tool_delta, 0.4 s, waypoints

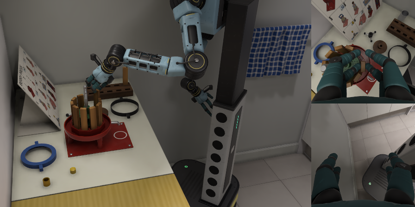R 358 1157 1884, 68 72 16, 10 13 -99, 112, tips 19 -66 131, 19 66 131, -19 66 131, -19 -66 131. L -236 794 1425, -47 82 33, 61 3 79, 9, tips 19 12 131, 19 -13 131, -19 -11 130, -19 11 130. Base. Camera 1857, 2 52 85, 100 -3 0

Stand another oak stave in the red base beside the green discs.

R500500500r500500500 L484501524499500501501i500500500m500516492r500485493 B500500500
